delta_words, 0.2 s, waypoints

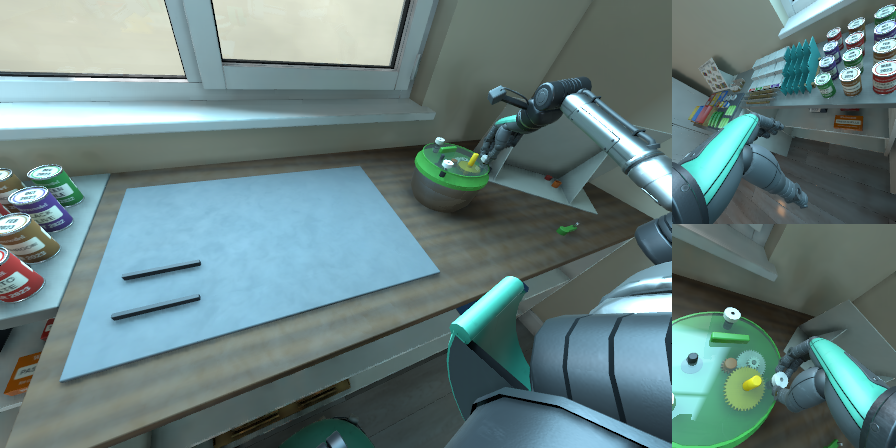R 457 289 610, 2 100 3, 27 -3 96, 17, tips 15 30 124, 24 62 125, 6 61 125, -10 43 56, -22 42 51. L -524 236 -79, 0 100 0, 90 0 -43, 96, tips 15 12 123, 21 -106 124, 4 -106 125, -13 -107 122, -28 -104 102. Base. Head -35 35. Camera 449, 8 70 71, 99 -12 0

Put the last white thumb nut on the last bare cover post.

R down 1 close 15t501512497i498492498m500494498r500500500l501499500 L right 0 B500500500
